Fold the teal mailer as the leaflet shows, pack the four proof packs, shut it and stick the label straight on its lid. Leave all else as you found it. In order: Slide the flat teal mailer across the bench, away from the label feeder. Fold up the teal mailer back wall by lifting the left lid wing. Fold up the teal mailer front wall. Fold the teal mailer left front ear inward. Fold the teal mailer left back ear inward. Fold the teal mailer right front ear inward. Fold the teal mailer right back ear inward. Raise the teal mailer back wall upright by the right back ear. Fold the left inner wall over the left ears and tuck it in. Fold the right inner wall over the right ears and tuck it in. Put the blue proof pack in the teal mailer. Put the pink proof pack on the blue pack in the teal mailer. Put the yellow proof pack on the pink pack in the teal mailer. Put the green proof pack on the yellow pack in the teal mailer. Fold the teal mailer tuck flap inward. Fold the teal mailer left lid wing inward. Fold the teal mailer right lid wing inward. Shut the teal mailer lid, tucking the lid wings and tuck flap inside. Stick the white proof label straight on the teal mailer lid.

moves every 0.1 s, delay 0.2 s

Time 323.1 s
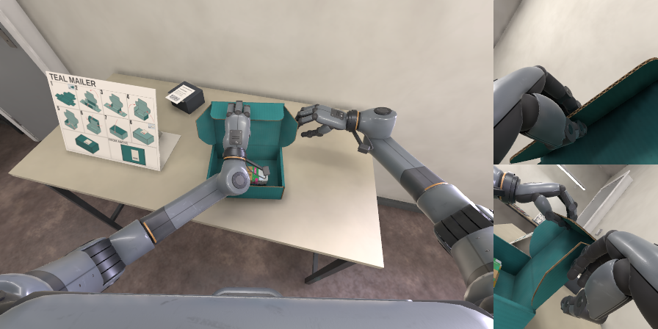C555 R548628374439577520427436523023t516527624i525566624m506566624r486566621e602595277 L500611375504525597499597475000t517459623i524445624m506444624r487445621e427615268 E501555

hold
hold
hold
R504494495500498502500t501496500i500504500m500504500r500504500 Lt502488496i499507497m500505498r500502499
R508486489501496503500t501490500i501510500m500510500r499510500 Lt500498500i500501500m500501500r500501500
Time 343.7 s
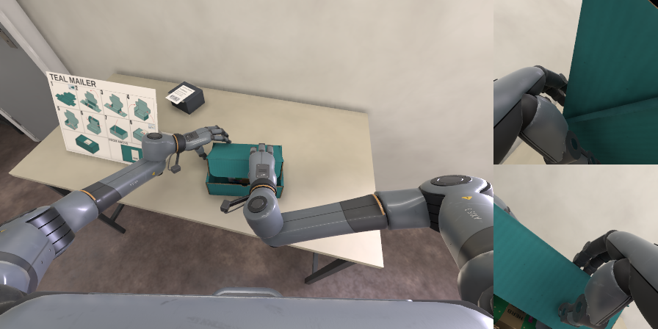C555 R511635344504580560505439579044t516519623i526579625m506579625r484581621e594589290 L475656376544586526426551455087t517505623i528401624m506402625r483402621e407599278 E501555

R500502502500500500500t501504500i500497499m500496499r500499500 L500504499
Li499508501
Ri500497500
R500500501r500499500 L500501501500500500500
Rm500498500
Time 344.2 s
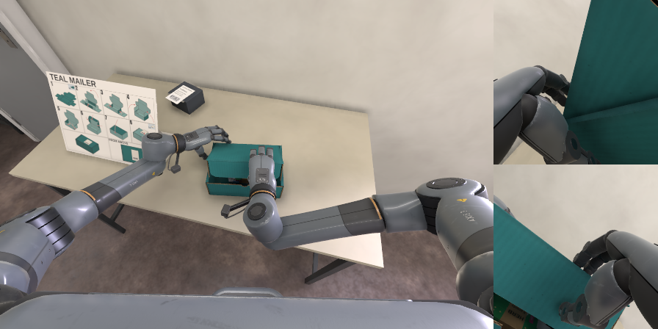C555 R511636344504578563505437577042t516519623i526578624m506577624r484580621e593590290 L475656376544586526426551455087t517505623i528402625m506402625r483402621e407599278 E501555

Rt501505500m500497500 Li499508501
Ri500497500r500499500 Li499507501
hold
R500503500501500500500 Li499506501
R500510498506500500500t501504500i500498500 L499504499499501502500
R499516496510500499500t501502500i500499500m500498500 L499506498i499505501
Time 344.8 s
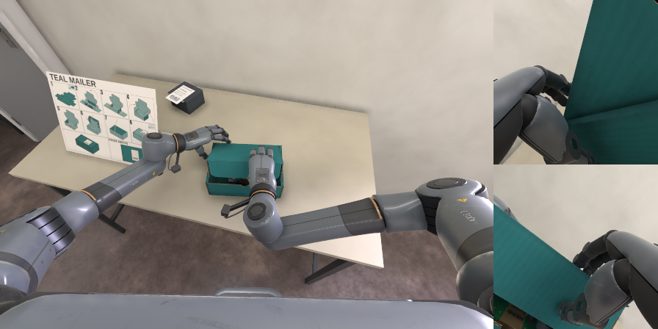C555 R511635344504577563505437577041t516520623i526577625m506577624r485579621e593590289 L475656376544586526427552455086t517505623i528404625m506402625r483402621e407599278 E501555

R499515496509499499500t501501500 L499506498
R499511498506499500500i500501500m500499500 L499506499
R499510498505500500500t500501500 Li499507502
R499509499504500500500 Li499508502
R499506500t501500500m500499500
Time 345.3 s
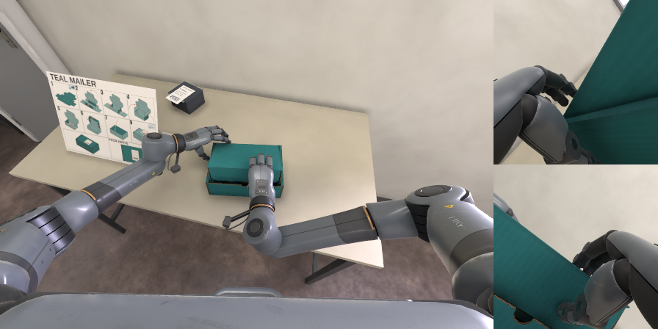C555 R511641342505568573504427568042t516519624i526578625m506577625r485579621e591594288 L475656376544586526426551456087t517505623i528401624m506402625r483402621e407599279 E501555

hold
hold
R500502501501500500500 Li499509501
R500502497504500500500t500501500
R500503493507499500500t499500500m500501500 Li499509501
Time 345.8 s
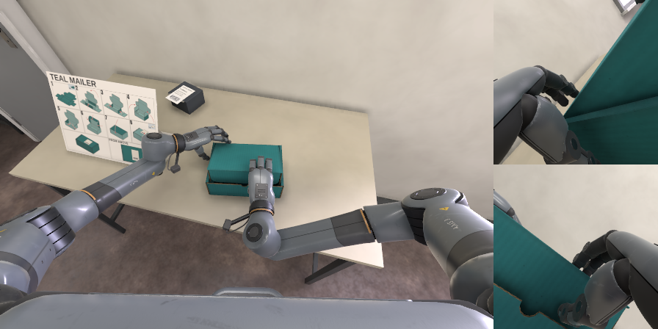C555 R511642342505566575504425566044t516518624i526578625m506577625r485579621e590595287 L475656376544586526426551456087t517505623i528401625m506402625r483402621e407599279 E501555

R500504490508499500500t500499500i500501500r500501500e494505499 Li499509502
R500504490508499500500t500498500i500502500m500501500r500502500
R500504492501499500500t500497500i500503500m500502500r500503500 Li499510502
R499505493492500500500t500495500i500503500m500503500r500504500
R499506493488500500500t500486500i501508500m500507499r499508500
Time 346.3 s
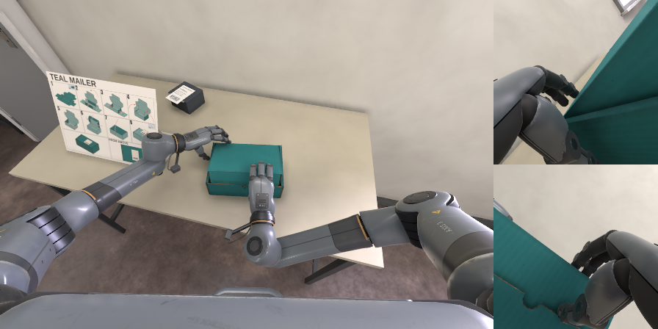C555 R511643338504557582503418557045t516518623i527580625m506580625r484580621e588597287 L475656376544586526426551456087t517505623i528401625m506402625r483402621e407599278 E501555

R499507493488500500500t500482500i501508500m500507499
R500505495488500501500t500491500i501506500 Li499510501
R500505496488500501500t500499500
R499505497488500500500e505495501
R500506497487500500500i500499499m500497499e504495502
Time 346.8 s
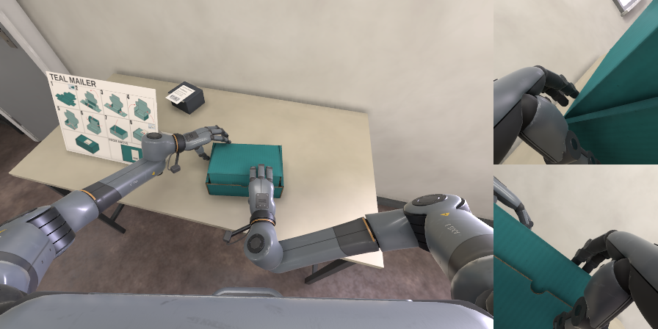C555 R511646334503573569504431572070t516504623i528591625m506591624r484589621e591597285 L475656376544586526426551456086t517505623i528402625m506402625r483402621e407599278 E501555

R500508497485500501500i500498500m500496500e506496500
R500510497483500501500i500497500m500496500e506497499
R500512497486500501500i500497500m500496500r500499500e504498499
R499512498491500500500m500495500
R499508499496500500500m500495500r500499500
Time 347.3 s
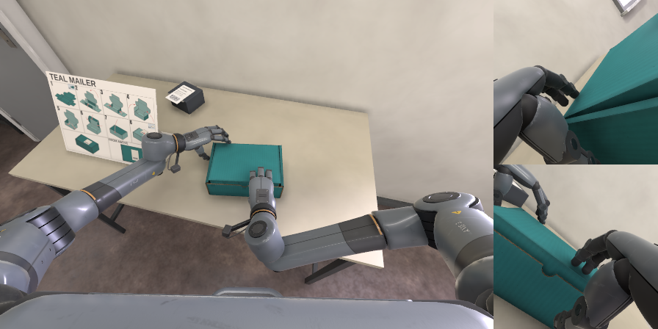C555 R510650332502588547505452588067t517506623i528590624m506590624r484589621e594595285 L475656376544586526426551456086t517505623i528403625m506402625r483402621e407599278 E501555

Ri500499500m500495500
Ri500498500
Rm500496500
Rm500496500
R500503501 Li499508502
R500505501m500496500
R500507500
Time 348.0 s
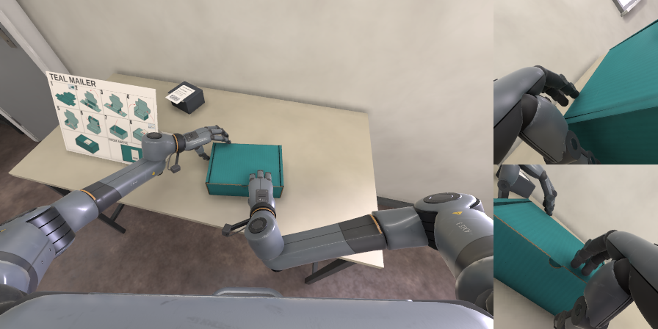C555 R510653331502590543505457590064t517506623i527587624m506587624r484588621e594595285 L475656376544586526426551456086t517505623i528403625m506402625r483402621e407599278 E501555

R500500501m500496501 L500501501500500500500
hold
R500500502
hold
Rm500498500
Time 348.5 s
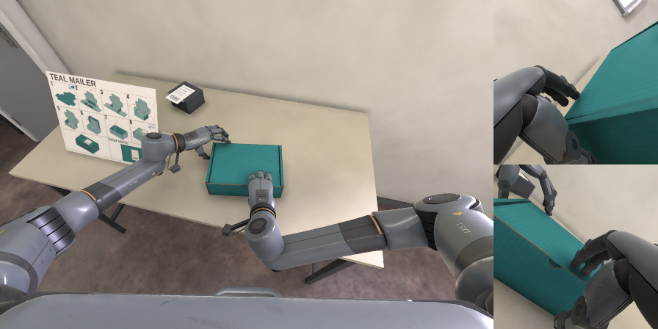C555 R510653331502590543505457590063t517506623i527587624m506586625r484588621e594595284 L475656376545585526427552456085t517505623i528404626m506402625r483402621e407599278 E501555

Li499505500
R501496500t500505500i499493500m500494499r500495500 L499497501t500494500i500499500m500504500r500505500
R502485499t500511500i499488501m500489500r501489500 L497484501500500500500t500489500i500497499m500510499r501511500
R504471501499500500500t500512500i499487500m500488500r501488500 L494470501500500499500t500488500m500511500r501512500
R509460505498500500500t500511500i499488500m500488500r501488500e515480505 L490459499t500488500m500512500r501512500
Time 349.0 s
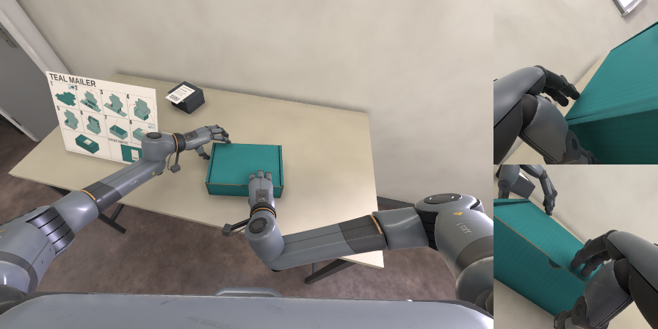C555 R510652331502590543505457590061t517507624i527585624m506584625r484587621e594595284 L475655376545586526427551456084t517504624i528405625m506402625r483403621e407598278 E501555

R514459514497500500500t500510500i499488500m500488500r501488500e519474506 L485456497t500488500m500512500r501512500
R520466527495500500500t500509500i499488500m500488500r501488500e521469505 L479457495t500489500i500499500m500512500r501512500
R523475538493499500500t500510500i499490500m500495500r501488500e521468503 L474460493500500499500t500490500m500512500r501512500
R524481543492499500500t500510500m500494500r500495500e518469502 L471462491t500491500m500512500r501510500
R525484544492499500500t501503499i500497499m500498499r500496500e515470502 L470464490t500492500m500505500r500505500
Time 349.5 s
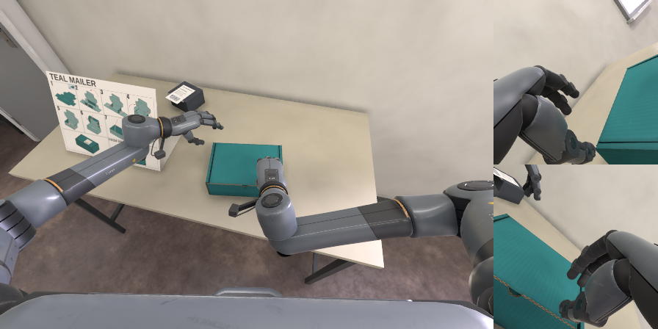C555 R516634337502592538505462592025t517524624i525565625m506565625r486567621e603584286 L468635375545585526427552456057t517485624i528401625m506421625r485423621e395588276 E501555

R525485545493499500500t502514496i499490497m500492498e511473502 L470463490t500501500i500502500m500501500r500497500
R525486545493499501500t500503500i500499500m500498500e508474503 L473467491t501494498i499509501m500502499r499492500
R526486545493500501500t500508498i500497499m500498499e504476505 L478474493500501500500t500501500i500502500m500502500r500502500
R523487541493500500500t499495502i500505502m500502501 L486484496t500498500i500505500
R518489532495499500500t500497501i500503501 L494493499t500499501i499508500
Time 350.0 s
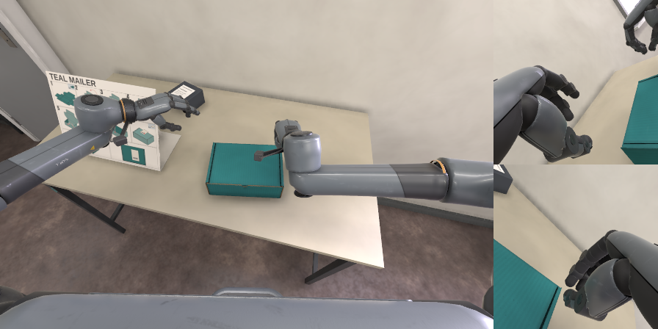C555 R530625360501597525502475597002t518538622i524554623m506557624r486560621e610568287 L452615370545585526427553456043t517477623i528404625m506431625r485427621e384575268 E501555

R511493521497499500500 Li499511500
R506497509 Lt500498500i499511500
Li499510500
Li499511500
Li499512500
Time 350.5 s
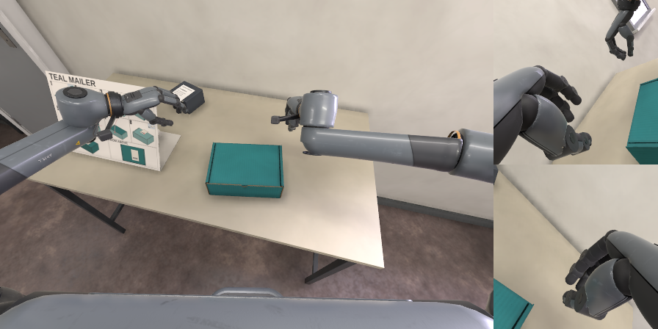C555 R538621374500599516501484599008t517534623i525559625m506559625r486560621e610562289 L449611369546585526427552456033t517474624i527416625m506432625r486432621e382572266 E501555

Lt500494498i500504499m500503499
Lt499500500i500503500m500501500
Lt499500500i500503500 B500500496
Lt501489497i499510498m500503499 B500500489
Lt500502501i500502500m500499500 B500500480
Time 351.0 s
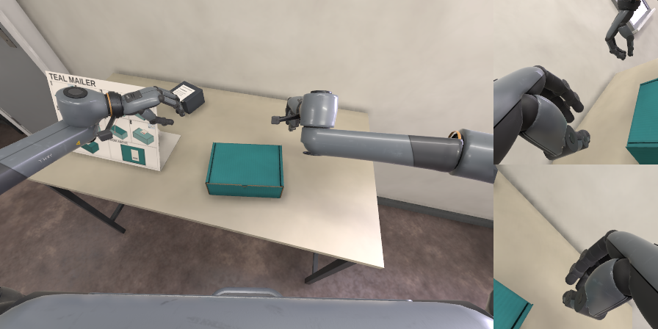C555 R538621374500599517502483599008t517534623i525559625m506559625r486560621e610562289 L449611369546585526427552456023t517470623i526428625m506434624r486432621e382572266 E501555

Lt500504501i500501500 B500500471
R502500500 L502500500i500498501 B500500462
B500500455
B500500448
R501500499500501500500 L501499500 B500500443
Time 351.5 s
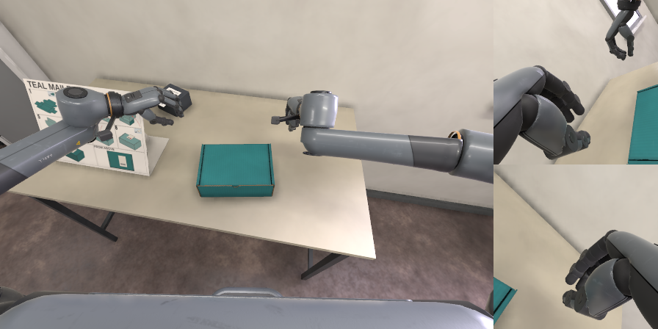C555 R538621374500599517502483599008t517534623i525559625m506559625r486560621e611562289 L449611369546585526427553456023t517473624i525433625m506433624r486432621e383572266 E501555

B500500437
L501500500 B500500431
R501500500 B500500426
B500500422
B500500419
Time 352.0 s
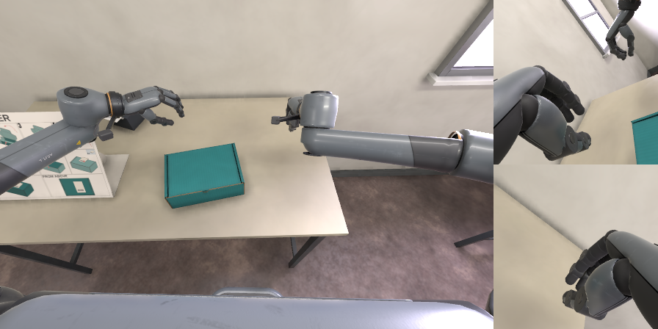C555 R538621374501599517502483599008t517534623i525559625m506559625r486560621e611562289 L449611369546585526427553456024t516474624i525433625m506433624r486432621e383572266 E501555

B500500417
B500500416
L501500500 B500500415
B500500416
B500500417
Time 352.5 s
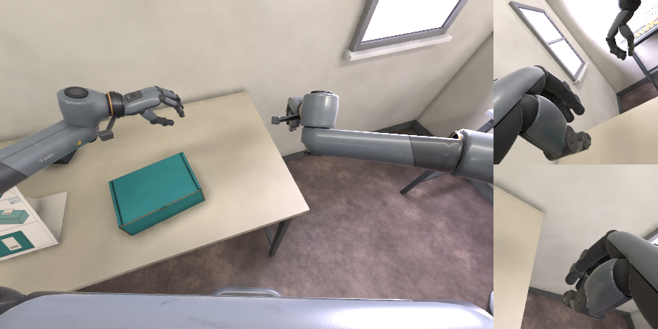C555 R538621374501599517502483599008t517534623i525559625m506559625r486560621e610562289 L449611369546585526427552456024t516474624i525433625m506433624r486432621e382572266 E501555

L500499499 B500500420
B500500423
B500500427
L499500499 B500500432
B500500437
